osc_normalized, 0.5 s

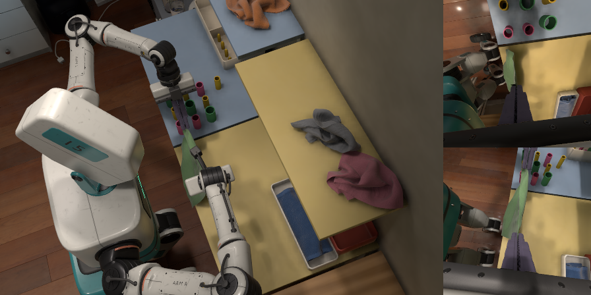R 324 7 196, -2 43 -90, 100 0 -2, 2. L 324 219 197, -2 -40 -92, 100 1 -3, 2. Base. Camera 267 -600 1515, 9 46 -88, 93 -35 -9

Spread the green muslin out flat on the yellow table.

[0.276, 0.022, -0.177, 0.034, -0.167, 0.007, 0.91, 0.278, 0.021, -0.175, -0.021, -0.170, -0.009, 1.00, 0.000, 0.000, 0.000]
